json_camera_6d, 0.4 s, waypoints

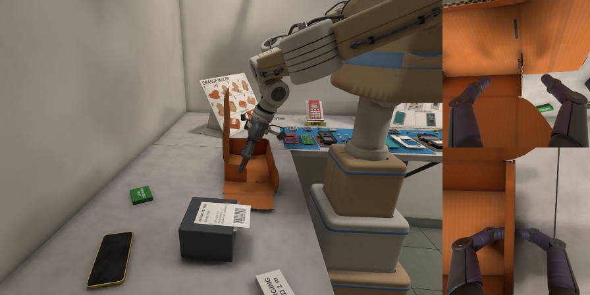R 100 16 1008, -42 82 38, 11 -37 92, 4, tips 0 -17 130, 0 3 130. L 67 41 777, -32 84 44, -15 41 -90, 86, tips 0 51 146, 0 -52 147. Base. Camera 412, -1 -93 -38
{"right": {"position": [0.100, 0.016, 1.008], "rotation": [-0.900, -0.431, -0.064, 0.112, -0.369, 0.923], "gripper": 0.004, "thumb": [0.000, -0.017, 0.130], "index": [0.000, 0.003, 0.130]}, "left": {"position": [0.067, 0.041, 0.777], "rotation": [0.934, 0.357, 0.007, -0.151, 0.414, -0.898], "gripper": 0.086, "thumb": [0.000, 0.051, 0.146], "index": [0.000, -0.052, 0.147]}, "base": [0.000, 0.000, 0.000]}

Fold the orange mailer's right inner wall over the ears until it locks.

{"right": {"position": [0.100, 0.016, 1.008], "rotation": [-0.900, -0.432, -0.062, 0.112, -0.365, 0.924], "gripper": 0.000, "thumb": [0.000, -0.005, 0.122], "index": [0.000, -0.014, 0.116]}, "left": {"position": [0.143, -0.011, 0.820], "rotation": [0.855, 0.432, -0.288, -0.506, 0.567, -0.650], "gripper": 0.097, "thumb": [0.000, 0.056, 0.146], "index": [0.000, -0.057, 0.147]}, "base": [0.000, 0.000, 0.000]}
